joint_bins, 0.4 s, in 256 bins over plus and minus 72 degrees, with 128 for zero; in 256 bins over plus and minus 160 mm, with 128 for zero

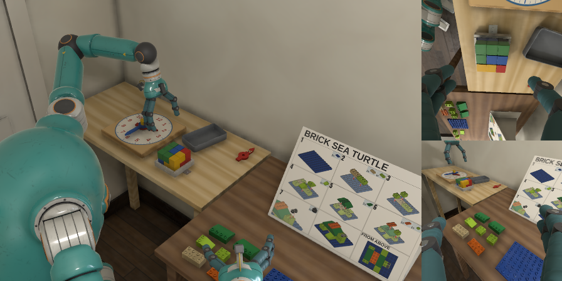R joints 32 60 42 103 -54 90 -143, 444 -342 225, 30 91 -28, 95 -28 13, 126, tips 0 -75 146, 12 74 147, -12 74 147. L joints 121 113 -72 129 -64 79 78, 402 296 181, 15 -23 -96, 84 54 1, 103, tips 0 61 145, 12 -60 147, -12 -60 147. Torso joints 337. Base. Camera 182 -974 1013, 24 78 -58, 96 -29 1

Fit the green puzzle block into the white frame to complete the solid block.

done
